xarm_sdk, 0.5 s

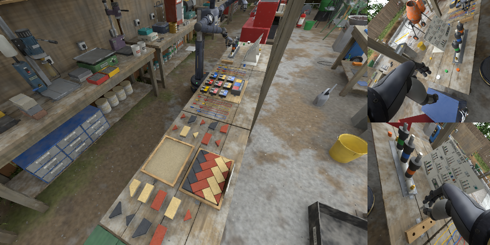R 400 -306 183, 0 0 -100, 73 69 0, 6, tips 14 35 125, 25 56 126, 6 56 125, -10 41 57, -22 42 52. L 369 480 423, 0 -1 -100, -71 71 -1, 60, tips 15 -10 124, 24 -84 125, 6 -84 125, -10 -40 66, -22 -39 59. Base. Camera 864 -2421 959, -34 60 -72, 89 45 -5
right.set_servo_cartesian([399.9, -306.0, 183.0, -180.0, 0.1, 133.3])
right.set_gripper_position(55)
right.move_thumb(13.7, 34.7, 124.9)
right.move_index(25.2, 56.1, 126.3)
right.move_middle(6.2, 55.9, 124.9)
right.move_ring(-9.8, 41.5, 56.8)
right.move_little(-21.9, 41.7, 51.5)
left.set_servo_cartesian([368.9, 480.3, 422.8, -179.6, -0.1, -134.9])
left.set_gripper_position(530)
left.move_thumb(15.2, -9.5, 124.4)
left.move_index(23.9, -84.4, 125.2)
left.move_middle(6.1, -84.4, 125.0)
left.move_ring(-10.0, -39.9, 65.8)
left.move_little(-21.5, -38.8, 59.3)
base.move(0.0, 0.0, 0.0)

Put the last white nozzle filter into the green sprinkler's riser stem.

right.set_servo_cartesian([409.0, -203.2, 241.0, -180.1, -0.1, 133.3])
right.set_gripper_position(0)
right.move_thumb(17.7, 48.7, 120.9)
right.move_index(22.2, 45.8, 122.5)
right.move_middle(5.7, 51.6, 123.1)
right.move_ring(-9.8, 42.6, 55.7)
right.move_little(-21.5, 41.6, 51.6)
left.set_servo_cartesian([369.3, 480.3, 422.6, -179.6, -0.2, -134.9])
left.set_gripper_position(531)
left.move_thumb(15.6, -9.1, 124.4)
left.move_index(23.9, -84.6, 125.2)
left.move_middle(6.0, -84.5, 124.9)
left.move_ring(-10.0, -40.0, 65.6)
left.move_little(-21.3, -39.3, 58.5)
